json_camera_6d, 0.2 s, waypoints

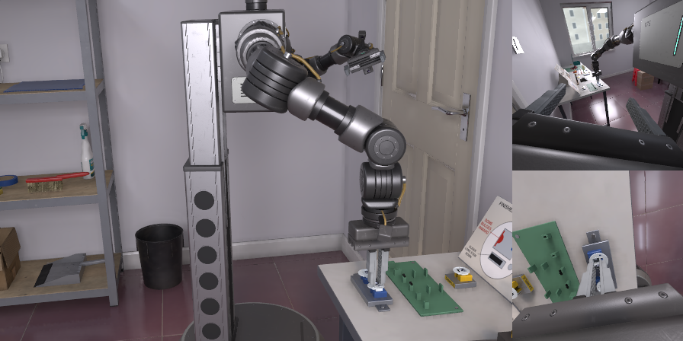R 245 218 1146, 3 96 29, -99 7 -14, 9. L 360 -349 1867, -18 35 -92, -90 31 30, 110. Base. Camera 588, -3 -96 -29
{"right": {"position": [0.245, 0.218, 1.146], "rotation": [0.152, 0.279, -0.948, -0.988, 0.067, -0.139], "gripper": 0.009}, "left": {"position": [0.360, -0.349, 1.867], "rotation": [-0.393, -0.882, -0.261, -0.902, 0.314, 0.297], "gripper": 0.110}, "base": [0.000, 0.000, 0.000]}

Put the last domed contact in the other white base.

{"right": {"position": [0.245, 0.219, 1.147], "rotation": [0.152, 0.279, -0.948, -0.988, 0.068, -0.139], "gripper": 0.000}, "left": {"position": [0.360, -0.349, 1.867], "rotation": [-0.393, -0.882, -0.261, -0.902, 0.314, 0.297], "gripper": 0.110}, "base": [0.000, 0.000, 0.000]}
